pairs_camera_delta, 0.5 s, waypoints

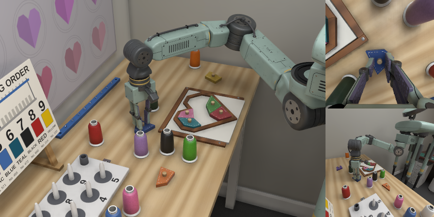R -68 39 1322, 2 82 57, -81 35 -47, 25. Base. Camera 829, -2 -82 -58

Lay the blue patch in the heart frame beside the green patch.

position x=+0 y=+3 z=+3 rotation rx=+0.4 ry=-0.1 rz=+0.2 grip=-25 | base forward=+0 left=+0 turn_left=+0.0
